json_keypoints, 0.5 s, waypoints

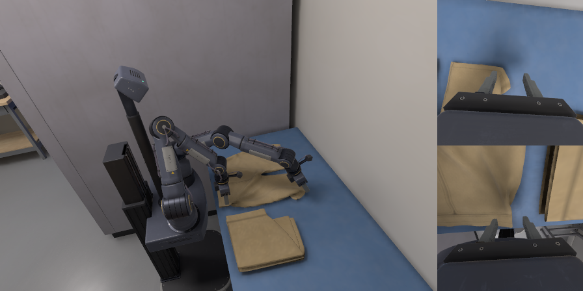R 281 -74 72, 0 0 -100, 0 -100 0, 55. L 674 -131 96, 42 0 -91, 0 -100 0, 58. Base. Camera 234 -966 1049, 5 81 -58, 98 -17 -14
{"right": {"points": [280.5, -74.1, 191.7, 281.0, -36.8, 71.6, 280.8, -111.7, 71.7]}, "left": {"points": [623.7, -130.4, 204.6, 673.7, -169.4, 95.6, 674.1, -91.8, 95.6]}, "base": [0.0, 0.0, 0.000]}

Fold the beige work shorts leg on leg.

{"right": {"points": [280.4, -73.9, 191.9, 280.7, -36.5, 71.8, 280.6, -111.4, 71.9]}, "left": {"points": [623.8, -130.3, 205.2, 674.3, -171.2, 96.6, 674.9, -90.6, 96.4]}, "base": [0.0, -0.1, 0.000]}
